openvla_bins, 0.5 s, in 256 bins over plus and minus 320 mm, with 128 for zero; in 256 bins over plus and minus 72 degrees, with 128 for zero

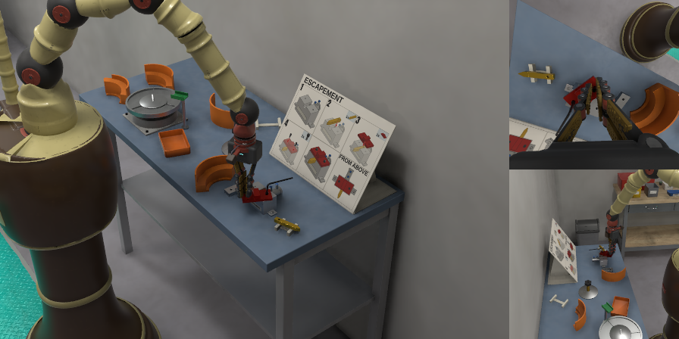R -27 63 2150, 0 81 59, -90 -25 35, 9. Base. Camera 1380, -1 -82 -58

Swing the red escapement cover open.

142 139 113 128 89 100 0 128 128 128
